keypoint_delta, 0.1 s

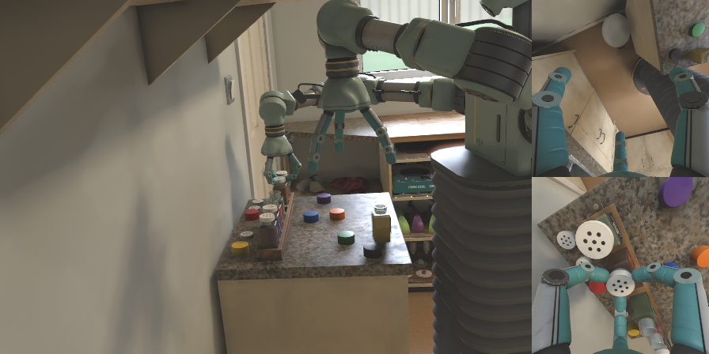R -3 470 1536, 0 100 0, 47 0 -88, 36, tips 0 -26 132, 23 13 132, -23 13 131. L 130 251 945, 0 100 0, -5 0 100, 142, tips 0 82 147, 71 -41 147, -71 -41 147. Base. Camera 568, -3 28 96, 100 10 0

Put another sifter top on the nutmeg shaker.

R502486498496500505503500494t500496500i503502500m497501500 L500500500 B500500500
